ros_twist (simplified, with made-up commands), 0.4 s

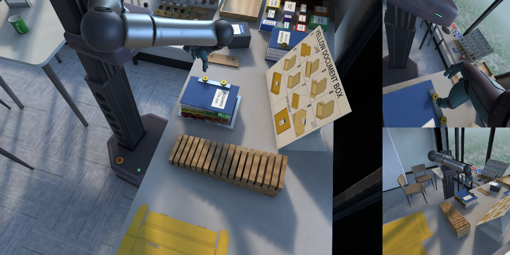R 387 83 187, 0 0 -100, -77 64 0, 63, tips 15 8 124, 24 86 126, 6 86 125, -10 40 66, -21 39 60. Base. Camera 708 -597 882, -26 47 -84, 89 45 -2

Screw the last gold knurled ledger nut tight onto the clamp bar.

twist: {linear: {x: -0.127, y: -0.021, z: 0.098}, angular: {x: 0.00, y: 0.00, z: 0.00}}
gripper: {position: 0.063}
thumb: {thumb_x: 0.000, thumb_y: 0.000, thumb_z: 0.000}
index: {index_x: 0.000, index_y: 0.000, index_z: 0.000}
middle: {middle_x: 0.000, middle_y: 0.000, middle_z: 0.000}
ring: {ring_x: 0.000, ring_y: 0.000, ring_z: 0.000}
little: {little_x: 0.000, little_y: 0.000, little_z: 0.000}
cmd_vel: {linear: {x: 0.000, y: 0.000}, angular: {z: 0.000}}
